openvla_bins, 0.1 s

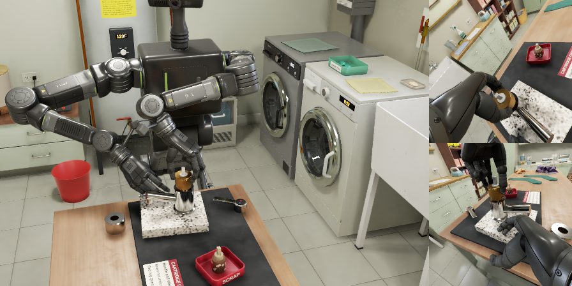R -168 134 1437, 64 56 53, 35 40 -85, 58, tips 15 10 124, 24 83 125, 6 83 125, -10 40 66, -21 39 60. L -88 95 1310, -2 91 41, -97 -13 22, 42, tips 21 -17 125, 24 -74 126, 5 -73 124, -10 -43 56, -22 -42 51. Base. Camera 850, 0 -88 -47

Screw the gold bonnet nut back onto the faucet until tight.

128 128 128 128 128 128 164 128 128 128 128 128 128 128 128 128 128 128 128 128 128 128 128 128 128 128 128 128 71 128 128 128 128 128 128 128 128 128 128 128 128 128 128 128 128 128 128
